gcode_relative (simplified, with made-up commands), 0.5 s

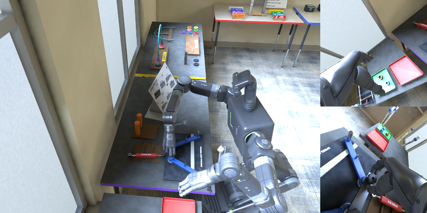R 481 11 93, 0 0 -100, 9 100 0, 42, tips 15 18 125, 24 75 125, 6 75 125, -10 40 66, -22 39 59. L 451 460 371, 0 0 -100, -98 21 0, 96, tips 15 12 123, 21 -106 124, 4 -106 125, -13 -107 122, -28 -104 102. Base. Camera 664 1043 1313, -8 -77 -63, -99 10 0

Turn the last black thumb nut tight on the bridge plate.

T1 G91 G1 X3.2 Y39.4 Z-0.3 A-0.2 B0.0 C0.0 S39.6
T1 M100 (thumb) 0.1 3.1 -0.7
T2 G91 G1 X-0.5 Y0.3 Z0.1
M100 (base) -0.2 -0.3 0.0
